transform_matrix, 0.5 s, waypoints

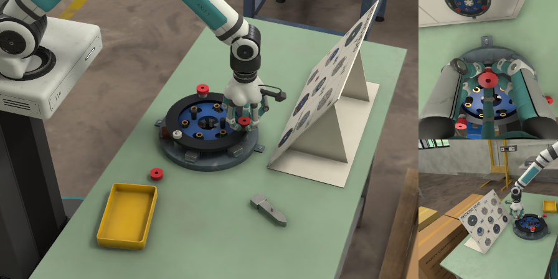R 595 137 888, 0 0 -100, -88 -47 0, 31, tips 0 -24 147, 22 -7 147, 13 19 147, -14 19 147, -22 -7 147. Base. Camera 963 -1196 2108, -24 69 -68, 95 31 -2
matrix: 0.469 -0.883 -0.002 0.595 -0.883 -0.469 0.004 0.137 -0.004 0.000 -1.000 0.888; gripper: 0.031; thumb: 0.000 -0.024 0.147; index: 0.022 -0.007 0.147; middle: 0.013 0.019 0.147; ring: -0.014 0.019 0.147; little: -0.022 -0.007 0.147
base: 0.000 0.000 0.000

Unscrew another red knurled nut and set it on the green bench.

matrix: 0.960 -0.281 0.002 0.594 -0.281 -0.960 0.000 0.137 0.002 -0.001 -1.000 0.888; gripper: 0.013; thumb: 0.000 -0.006 0.137; index: -0.003 0.001 0.131; middle: -0.001 -0.002 0.131; ring: 0.001 0.000 0.132; little: 0.000 0.000 0.133
